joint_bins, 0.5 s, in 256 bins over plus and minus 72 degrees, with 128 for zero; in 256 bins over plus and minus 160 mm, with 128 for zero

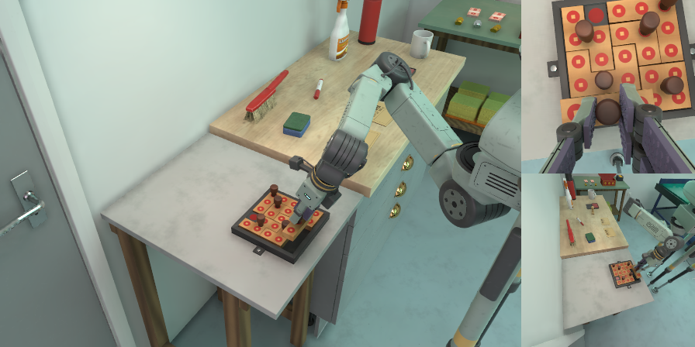R joints 23 110 -69 135 -82 97 110, 511 244 87, 38 3 -93, 7 -100 0, 20. Torso joints 618. Base. Camera 40 833 830, 55 -54 -64, -70 -71 0

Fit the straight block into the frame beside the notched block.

128 125 120 132 121 124 130 0 128 128 128 128
